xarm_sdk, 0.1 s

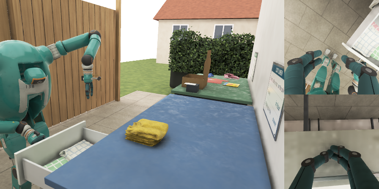R 380 -123 691, 93 5 -37, -5 100 0, 0, tips 0 -4 144, 12 5 146, -12 4 146. L 383 204 933, 1 1 -100, 50 -86 -1, 49, tips 0 34 145, 12 -33 146, -12 -33 146. Base. Camera 1237 -778 1290, -41 88 -26, 90 43 4
right.set_servo_cartesian([379.6, -122.9, 690.8, -179.4, 68.1, -176.4])
right.set_gripper_position(0)
right.move_thumb(0.0, -4.0, 144.1)
right.move_index(11.5, 4.7, 145.9)
right.move_middle(-11.5, 3.9, 146.1)
left.set_servo_cartesian([383.2, 204.1, 933.4, -179.7, -1.0, 30.3])
left.set_gripper_position(333)
left.move_thumb(0.0, 33.8, 145.3)
left.move_index(11.5, -32.9, 146.4)
left.move_middle(-11.5, -32.7, 146.4)
base.move(0.0, 0.0, 0.0)

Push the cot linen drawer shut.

right.set_servo_cartesian([381.4, -122.4, 690.0, -179.3, 68.3, -176.3])
right.move_thumb(0.0, -2.6, 143.7)
right.move_index(11.5, 4.5, 145.3)
right.move_middle(-11.5, 1.9, 145.7)
left.set_servo_cartesian([383.2, 204.0, 933.3, -179.7, -1.0, 30.3])
left.set_gripper_position(337)
left.move_thumb(0.0, 34.1, 145.3)
left.move_index(11.5, -33.3, 146.4)
left.move_middle(-11.5, -33.1, 146.2)
base.move(0.1, 0.0, 0.0)
